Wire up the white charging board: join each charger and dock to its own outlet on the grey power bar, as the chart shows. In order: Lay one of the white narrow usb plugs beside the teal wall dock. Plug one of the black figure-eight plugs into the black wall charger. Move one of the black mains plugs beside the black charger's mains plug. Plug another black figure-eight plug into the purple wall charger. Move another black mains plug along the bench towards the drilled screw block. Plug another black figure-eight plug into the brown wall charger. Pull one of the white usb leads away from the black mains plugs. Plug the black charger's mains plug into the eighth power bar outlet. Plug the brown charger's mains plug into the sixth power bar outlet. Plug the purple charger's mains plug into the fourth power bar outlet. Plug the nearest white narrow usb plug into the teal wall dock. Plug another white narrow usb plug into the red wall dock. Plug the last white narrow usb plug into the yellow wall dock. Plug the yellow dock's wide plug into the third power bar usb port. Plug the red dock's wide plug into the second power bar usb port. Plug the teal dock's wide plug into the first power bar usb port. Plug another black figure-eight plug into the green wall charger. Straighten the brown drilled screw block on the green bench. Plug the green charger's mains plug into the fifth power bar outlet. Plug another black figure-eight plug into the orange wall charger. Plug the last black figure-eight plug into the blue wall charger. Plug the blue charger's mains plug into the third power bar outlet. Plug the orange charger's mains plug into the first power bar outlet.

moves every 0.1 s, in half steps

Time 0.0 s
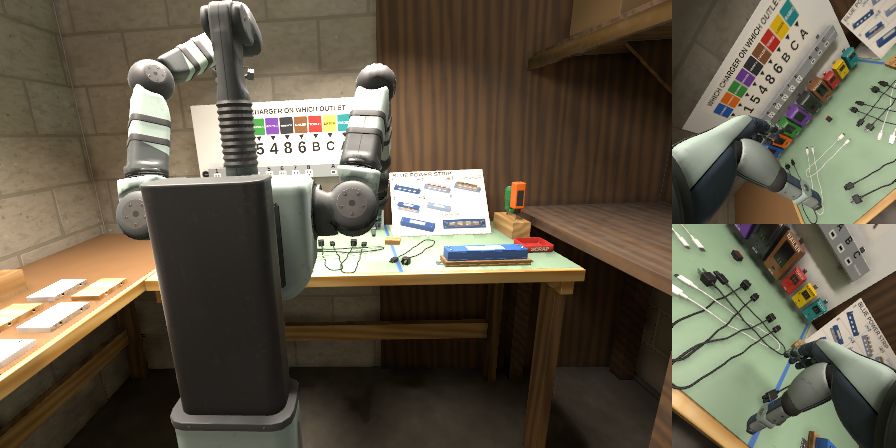C515 R530582522500600500507500600081t513490603i518589604m503590605r489590602e525479453 L429493528499600499494499400081t513510603i518411604m503411605r489410602e401472451

R498498498 L498500496
R498494498 L498494496
R500482498e500486504 L498482498e502486504
R500468498e500470504 L500468498e500468504
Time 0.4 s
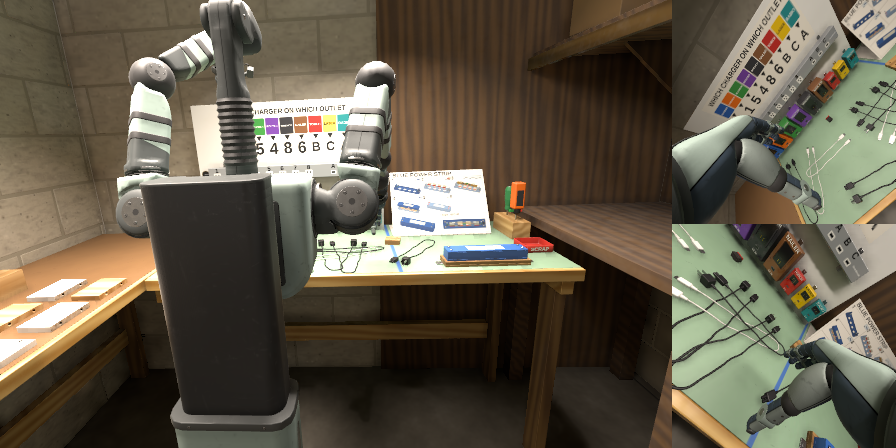C515 R530580522500600500507500600081t513490603i518589604m503590605r489590602e525478453 L429491528499600499494499400081t513510603i518411604m503411605r489410602e402471451

R500454498e500458502 L500454496e502458504
R498444496e498454496 L498444496e516458503
R498444498e498454496 L498446496e516458503
R500452498e500458500 L498454498e506458504
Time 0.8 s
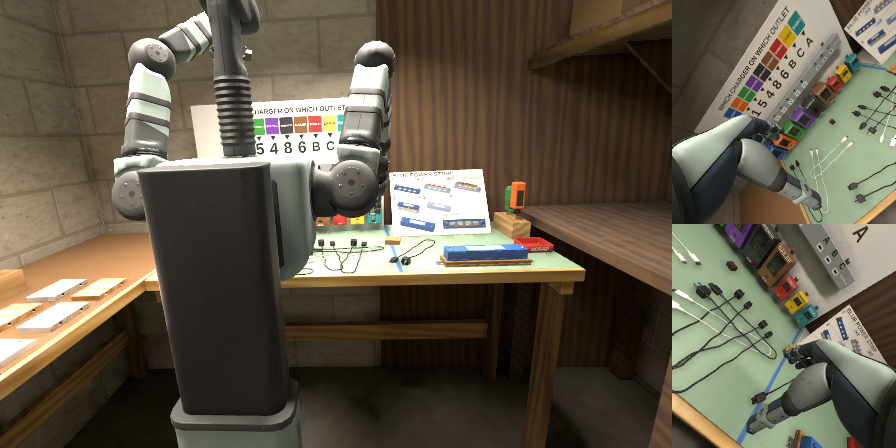C515 R530569522500600500507500600081t513490603i518589604m503590605r489590602e525468452 L429480528499600499494499400081t513510603i518411604m503411605r489410602e404462451

R500458498e500460506 L500460498e498458504
R498458498e500458506 L498458498e498458504
R498456498e500458504 L498456498e500458502
R498454498e500458502 L498454496e502458502
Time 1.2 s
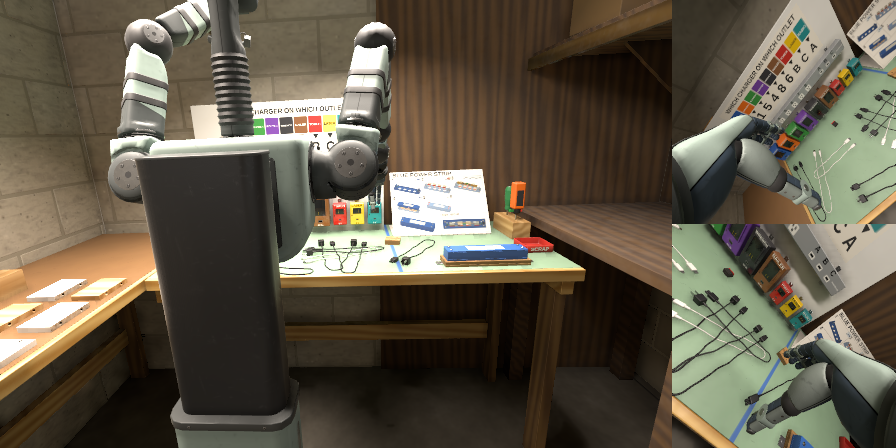C515 R530561522500600500507500600081t513490603i518589604m503590605r489590602e525459452 L429472528499600499494499400081t513510603i518411604m503411605r489410602e403453451

R500458496e500460504 L500458496e498458502
R500466498e503464512 L500468496e484458505
Re503480512 L498484496e484474505
R498494500
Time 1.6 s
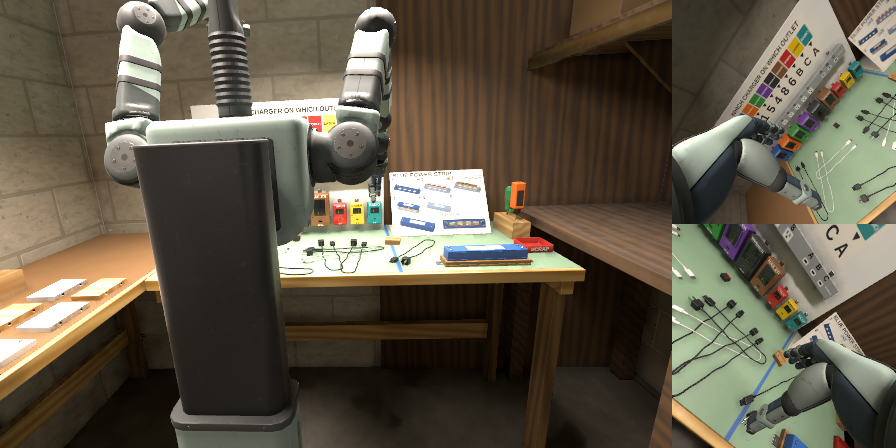C515 R530555522500600500507500600081t513490603i518589604m503590605r489590602e525451453 L429466528499600500494500400081t513510603i518411604m503411605r489410602e401444451

hold
L498498498
hold
hold
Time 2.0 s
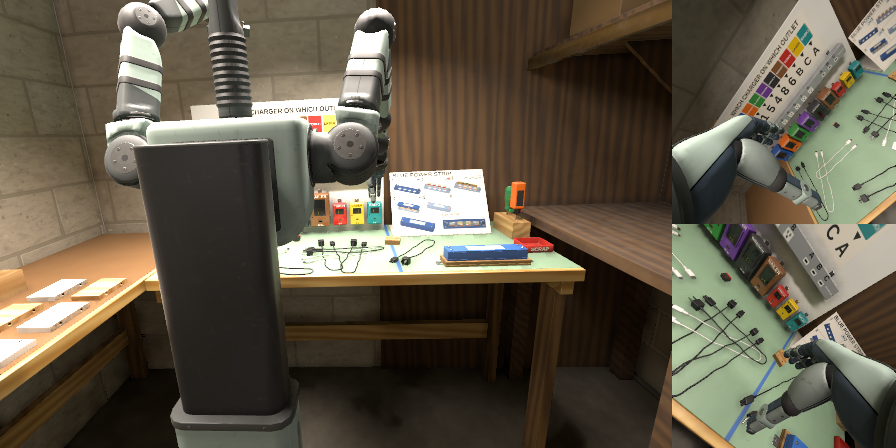C515 R530555522500600500507500600081t513490603i518589604m503590605r489590602e525452453 L429466528499600499494499400081t513510603i518411604m503411605r489410602e401445451

E500513
E499535
E499555
E499557
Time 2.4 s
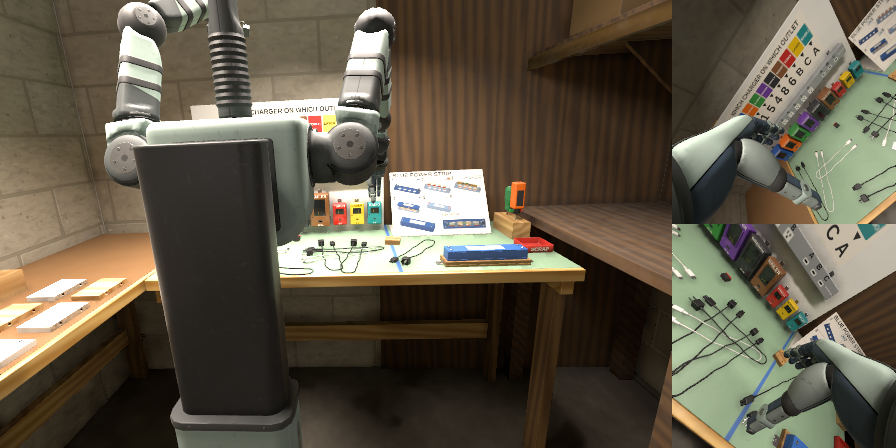C515 R530555522500600500507500600081t513490603i518589604m503590605r489590602e525452453 L429466528499600499494499400081t513510603i518411604m503411605r489410602e401445451

hold
hold
hold
hold
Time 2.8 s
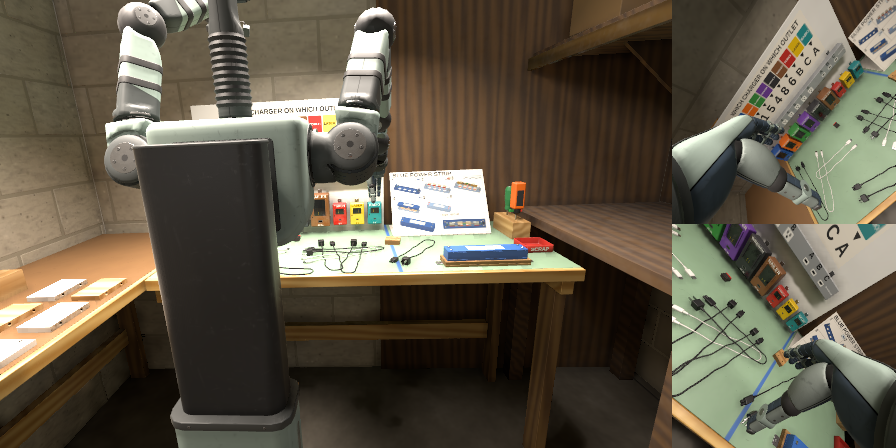C515 R530555522500600500507500600081t513490603i518589604m503590605r489590602e525452453 L429466528499600499494499400081t513510603i518411604m503411605r489410602e401445451

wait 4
Ri499500500m500492500r500497501
Ri497500500m500471494r500480500
Ri496500500m501453476r501451484
Ri496500500m502457464r502449462
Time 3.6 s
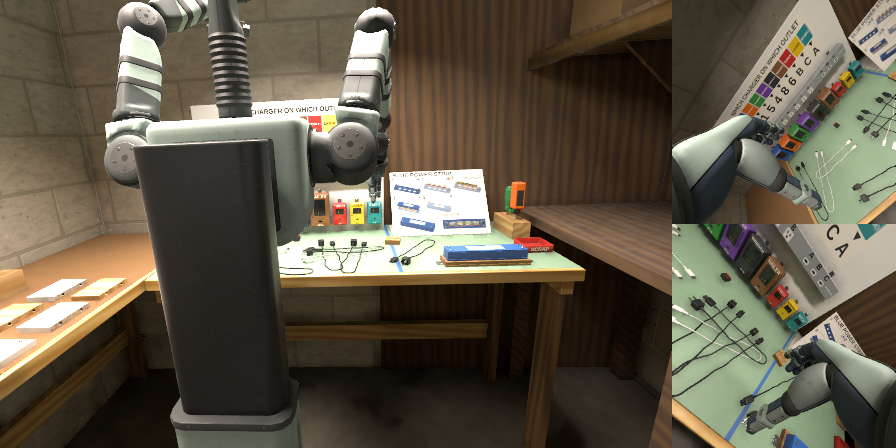C515 R530555522500600500507500600073t513490603i515589604m503561599r489567602e525452453 L429466528499600499494499400081t513510603i518411604m503411605r489410602e401445451

Rm502476467r502466457
Rr501490471
Rm500498492r501498489
Rm500499495r500500495
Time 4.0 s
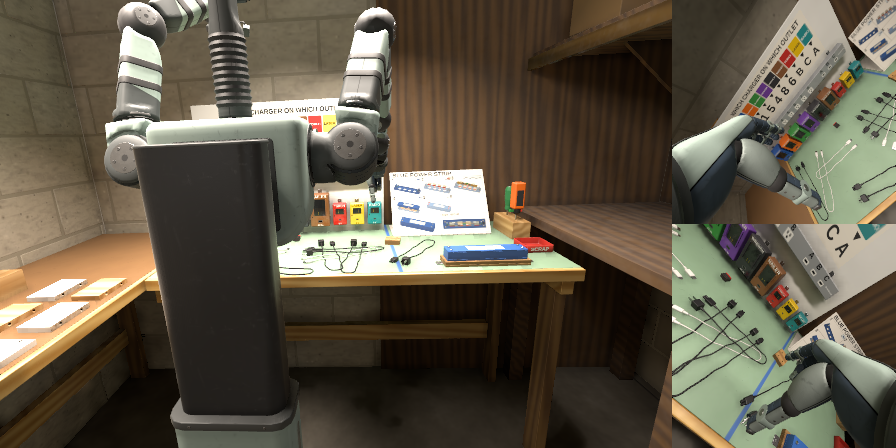C515 R530555522500600500507500600060t513489603i513588604m505537566r491533560e525452453 L429466528499600499494499400081t513510603i518411604m503411605r489410602e401445451

R494504494502498502500t500502501i500497501r500500496 L494510498500504500500
R483524485505494510500t500505501i500495501m500500498 L484546505500514500500e434506504
R472546476507488520500i500495501 L473582512500524500500e392518511
R464560466508484526500t500505501i500497500 L465604514500530498500e379536526
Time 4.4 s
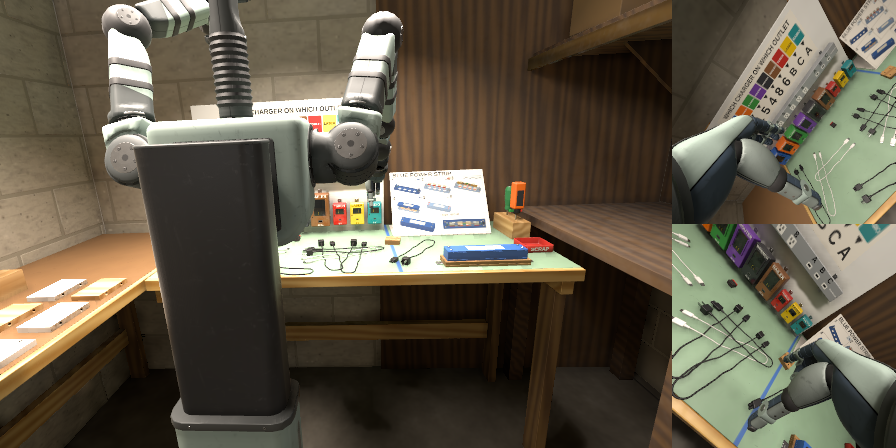C515 R528558520495600502504498600055t513492604i513583606m505536563r491534556e531454455 L427472529498600499487499401081t513510603i518411604m503411605r489410602e389446451

R461566458506482528500 L463610514500532498500e386550534
R463566448504482528500 L465610512502534498500e398556531
R466564440502482530500 L467610510502534500500e410558526
R470558436500482530500 L466608506500534500500e421562525
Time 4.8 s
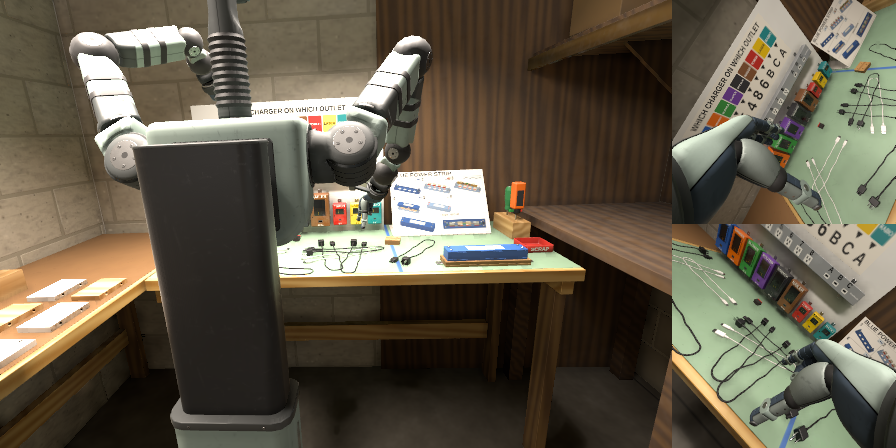C515 R518574510473596503491494599048t513496605i513578607m505536563r491533556e549467458 L419498533499600500462500408081t513510603i518411604m503411605r489410602e367457457

R472550434498482528500t500511502i500492501m500500498r500500499 L464608504500534500500
R472544434494482526500t500499499i500505498m500500499 L460610505500534500500
R474536440494484524500t500504501i500502500 L458612503500536500500
R484520465495490514500t500518500i500488500m500500499r500501498 L456610497500538498500
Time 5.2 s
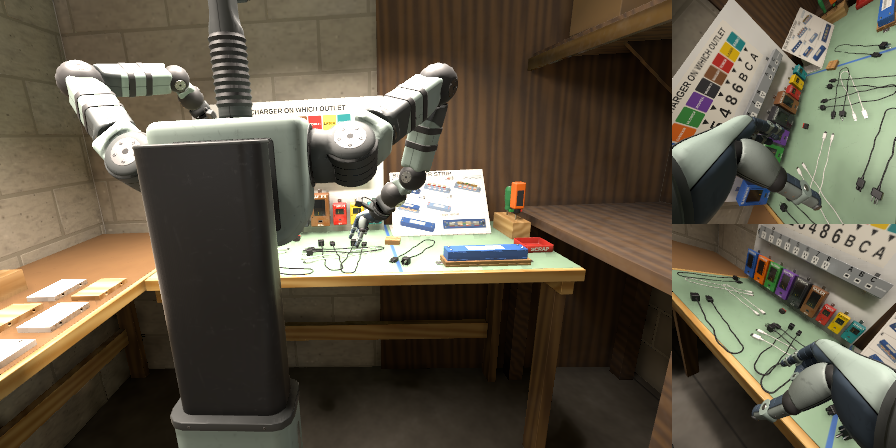C515 R513582498457590497481494598042t513500606i513574608m505536561r491534555e561481457 L413518534499600500442499418081t513510603i518411604m503411605r489410602e354470461

R495504486498496506500t500497499i500507498m500500501r500500501 L455606489500538498500
R498498498t500498499i500504499r500500501 L453604479500538500500
Rt501510499i501492500m500500499r500500499 L448596467502536500500
Rt500494499i500505499m500500501r500500501 L443588452502532500500
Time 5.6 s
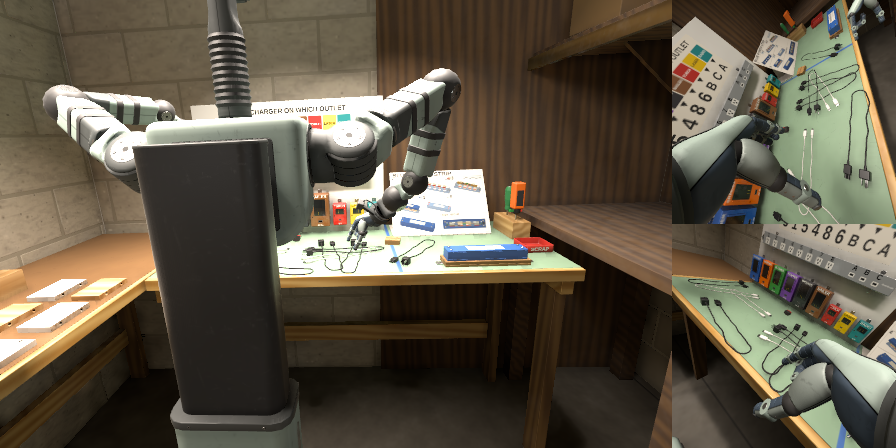C515 R511584496453588494478495597039t513505606i513575607m505536562r491534555e562482456 L402543530500600500420500440081t513510603i518411604m503411605r489410602e344482459

L436580440500528500500
Rm500500501r500500501 L432568434500522500500
Rt500494499 L427562431500518500500e454570443
L427556427500516500500e460578439
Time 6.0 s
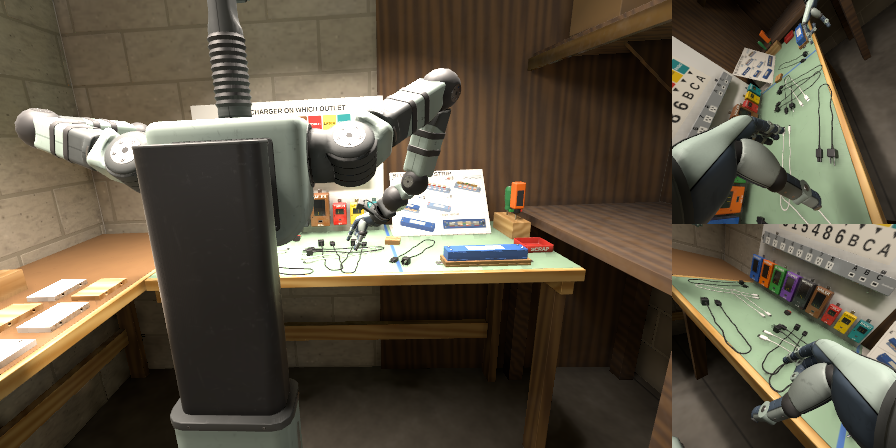C515 R511584496453588494478495597047t513499605i513581606m505536563r491534556e562482456 L390556519500600500412500453081t513510603i518411604m503411605r489410602e334496448

L427554425498514500500e466592438
L427550423498510500500
L427546423500508502500
L429540423500508502500e496586436
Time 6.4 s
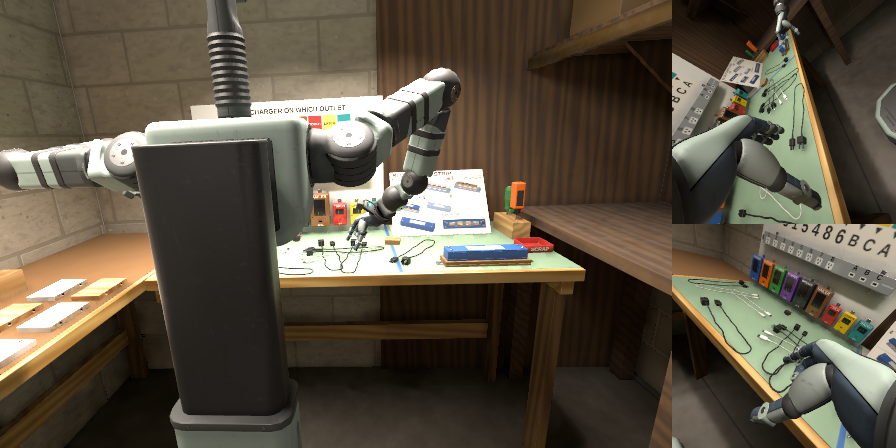C515 R511584496453588494478495597049t513497605i513582606m505536562r491534555e562482456 L373569502501600501408501462081t513510603i518411604m503410605r489410602e328518434

L437534432e500550444
L461518458498502502500
hold
hold
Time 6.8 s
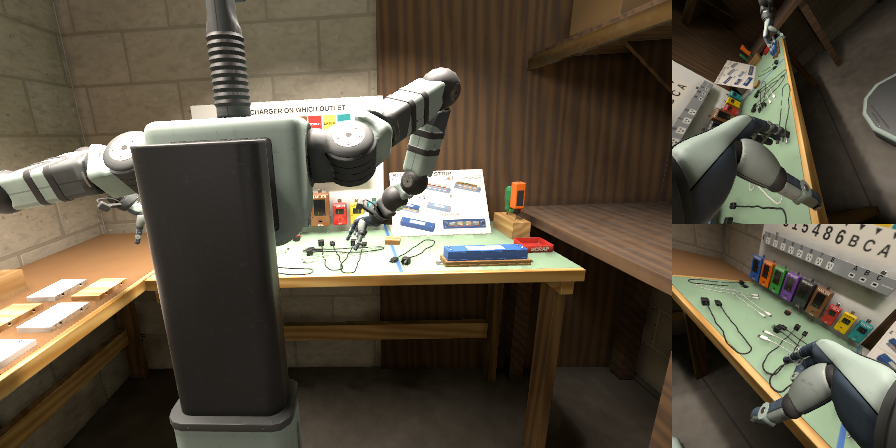C515 R511584495453588494478495597049t513497605i513582606m505536562r491534555e562482457 L364573493501600500407501464081t513510603i518411604m503410605r489410602e328525426

L502498500
hold
hold
R502498494 L500496494
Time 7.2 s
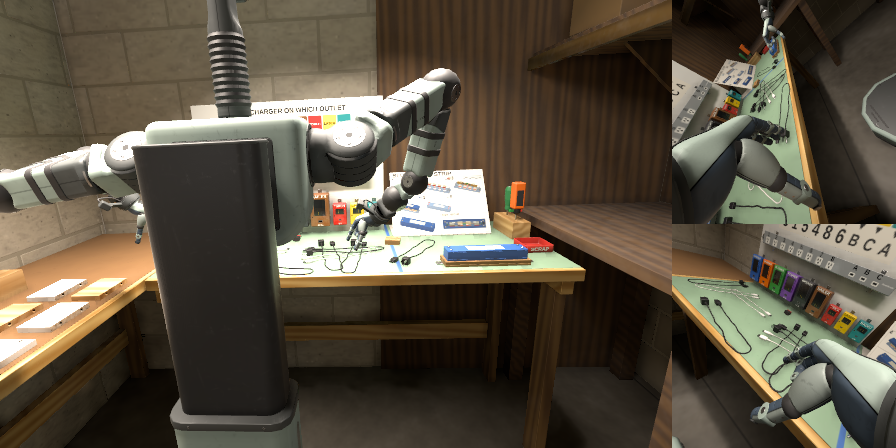C515 R511584496453588494478495597049t513497605i513582606m505536562r491534555e562482457 L364573493500600500407500464081t513510603i518411604m503410605r489410602e328525426

R502498494
hold
hold
hold
B503501500
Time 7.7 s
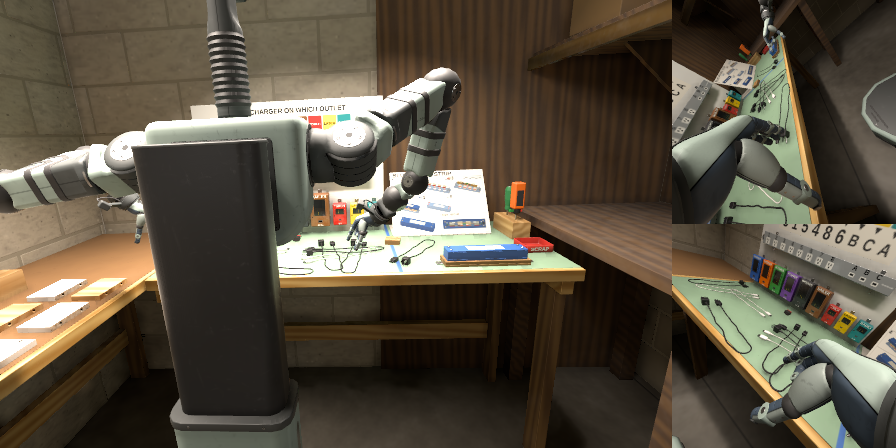C515 R511584495453588494478495597049t513497605i513582606m505536562r491534555e562482456 L364573493500600500407500464081t513510603i518411604m503410605r489410602e328525426

B511504500
R500500498 B521509501
B531513501
B540517502
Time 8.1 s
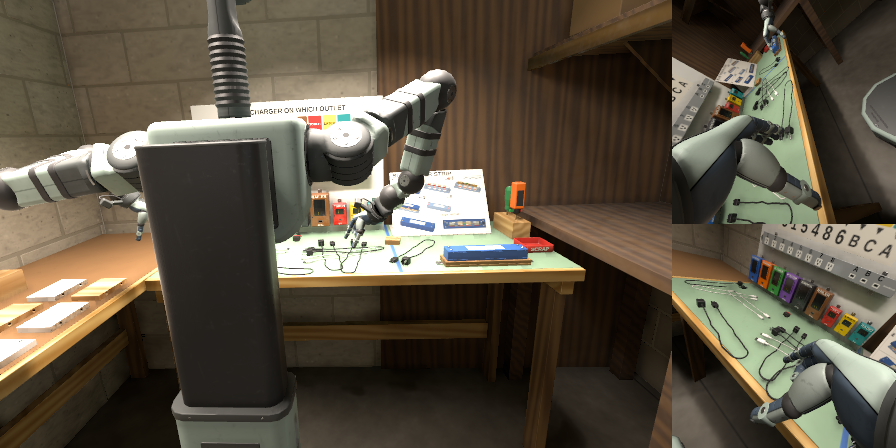C515 R509584502453588495478494597049t513497605i513582606m505536562r491534555e560482464 L362572499500600500407500464081t513510603i518411604m503410605r489410602e326525434

B548519502
B553521502
B556523501
B557523502
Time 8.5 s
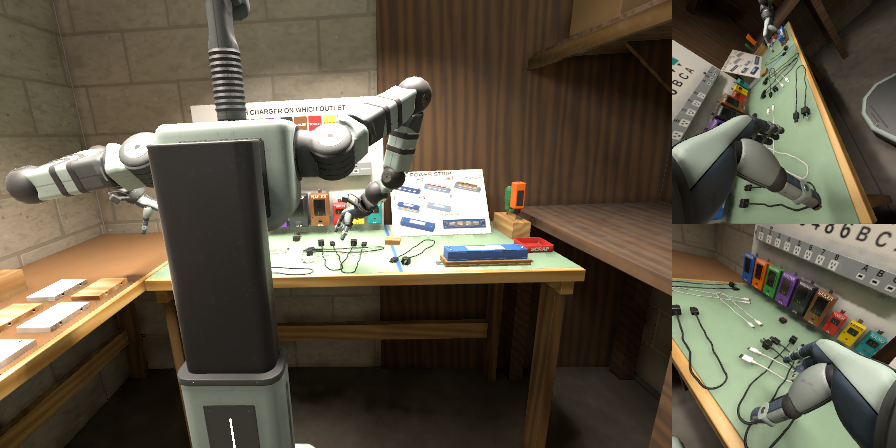C515 R501584525453588494477495597049t513497605i513582606m505536562r491534555e552482487 L354573522500600500407500463081t513510603i518411604m503410605r489410602e318525455

B557523502
B554522502
B549520502
B543517502
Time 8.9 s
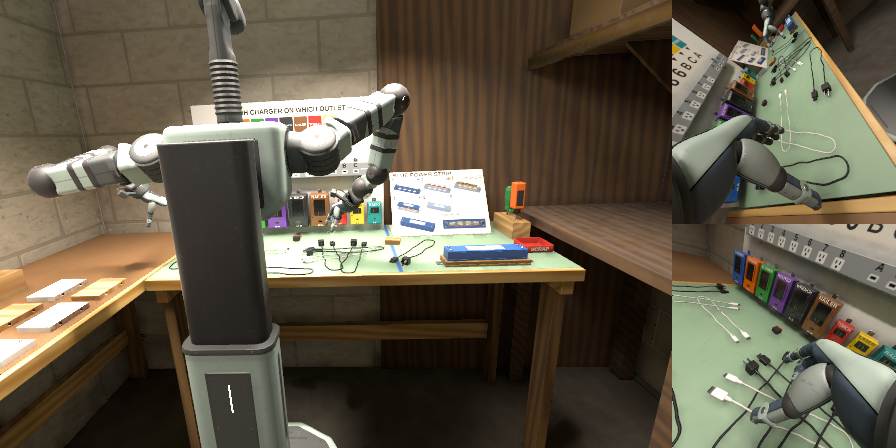C515 R492584549453588493477495597049t513497605i513582606m505536562r491534555e544482510 L345573545500600500407500463081t513510603i518411604m503410605r489410602e311525477

B536515501
B527511500
B517507500
hold
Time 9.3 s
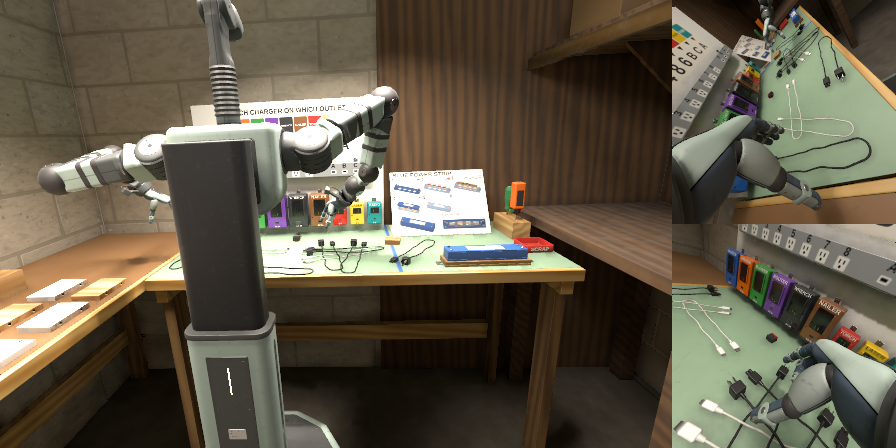C515 R488584561453588493477495597049t513497605i513582606m505536562r491534555e540482522 L341573557500600500407500463081t513510603i518411604m503410605r489410602e306526489

hold
hold
hold
hold
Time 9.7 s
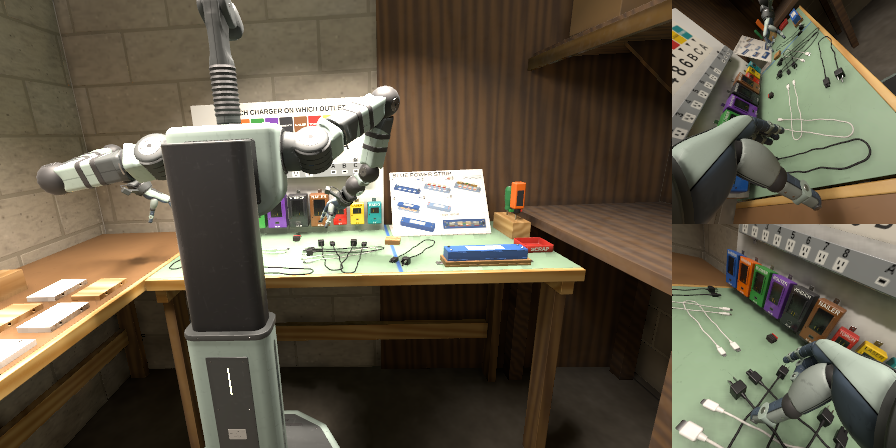C515 R488584560453588494477494597049t513497605i513582606m505536562r491534555e540482523 L341573556500600500407500463081t513510603i518411604m503410605r489410602e306525489

hold
hold
hold
hold
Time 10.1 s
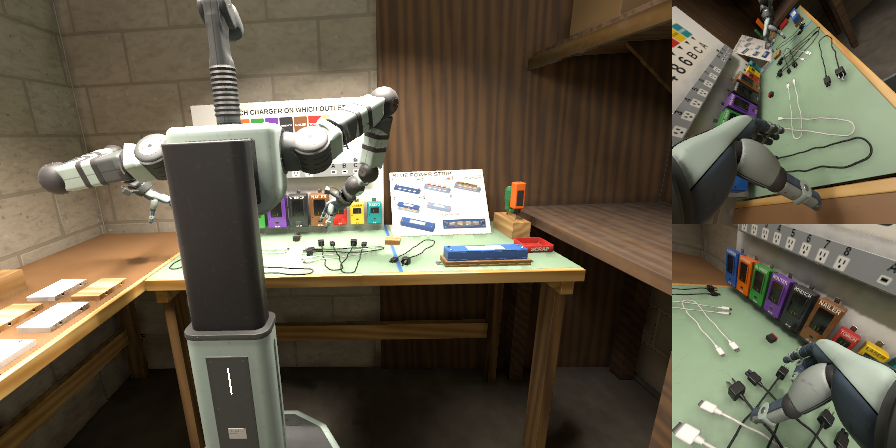C515 R488584561453588493477495597049t513497605i513582606m505536562r491534555e540482523 L341573557500600500407500463081t513510603i518411604m503410605r489410602e306525489

hold
R500504496500500502500
R489530485495496510500
R478560469489490521500
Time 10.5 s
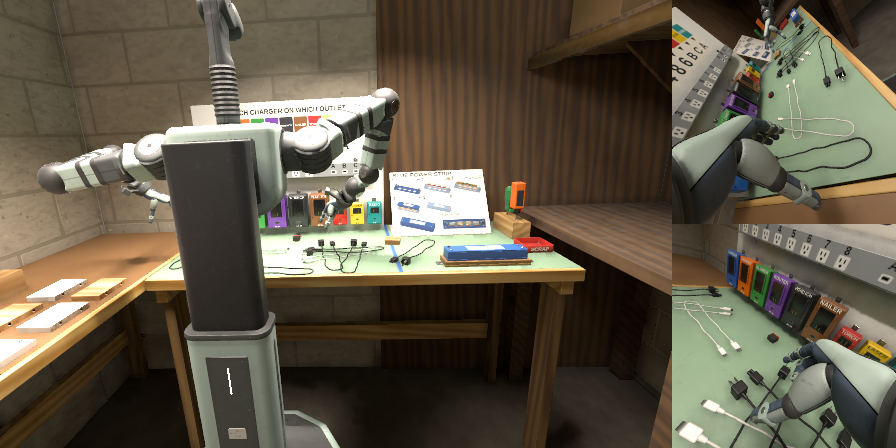C515 R487586559451587492476495597049t513497605i513582606m505536562r491534555e541485524 L341573556500600500407500463081t513510603i518411604m503410605r489410602e306525489

R476576453485488525500
R477578447487490523500
R480572459491494514500
R483562479496498506500
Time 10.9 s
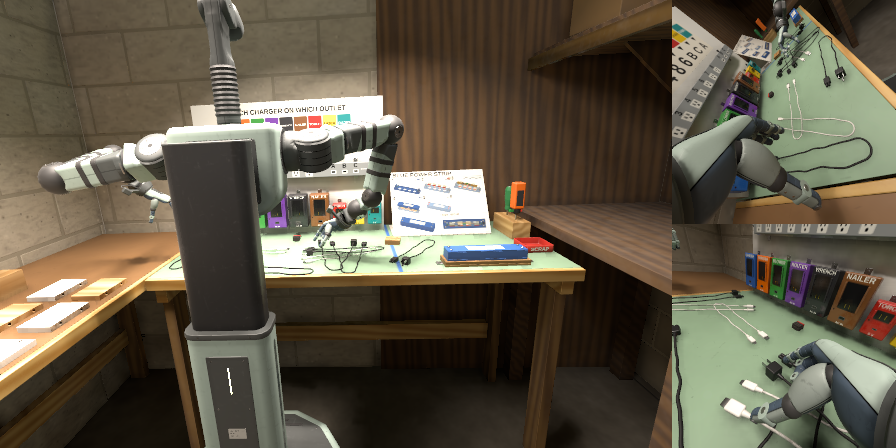C515 R482602550439577480469500595049t513497605i513582606m505536562r491534555e544505528 L341573556500600500407500463081t513510603i518411604m503410605r489410602e306525489

R490538493
R496514496
hold
hold
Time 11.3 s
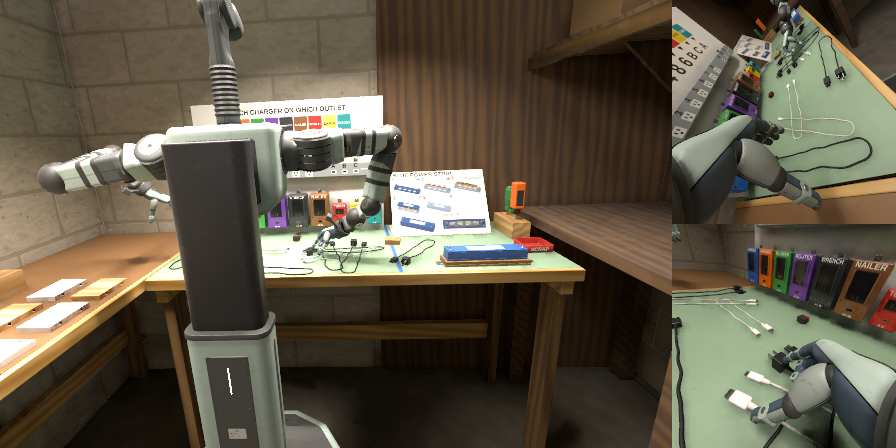C515 R480607549439577480469500595049t513497605i513582606m505536562r491534555e544510529 L341573556500600500407500463081t513510603i518411604m503410605r489410602e306525489

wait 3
R502498500
hold
R502500500
hold
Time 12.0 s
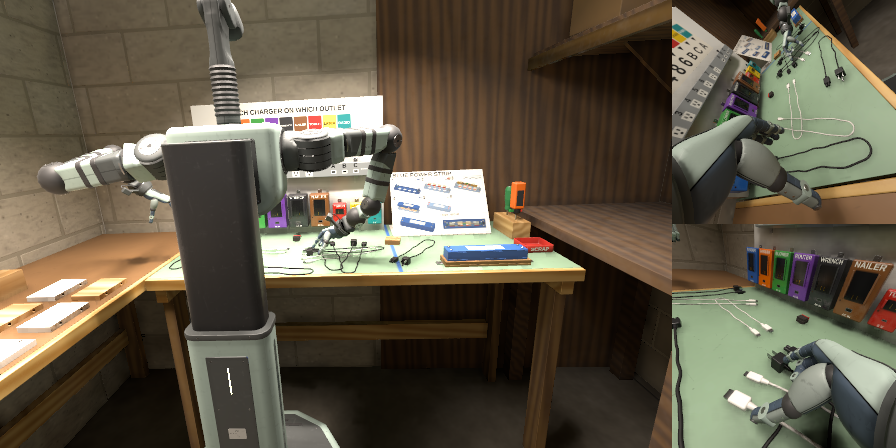C515 R480607550439577480469500595049t513497605i513582606m505536562r491534555e544510529 L341573556500600500407500463081t513510603i518411604m503410605r489410602e306525489

hold
R489504489498496492500
R477508479493494484500
R471510475491492480500
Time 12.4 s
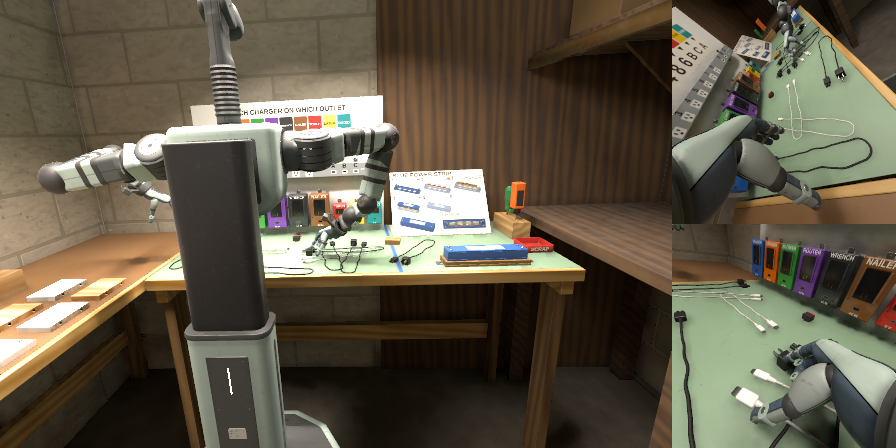C515 R477607548445580477467504594050t513497605i514584605m505536562r491534555e542509532 L341573556500600500407500463081t513510603i518411604m503410605r489410602e306525489

R475514473491494480500
R485524479493496486500i498496500
R495532486i498492501
R503534490i496488502
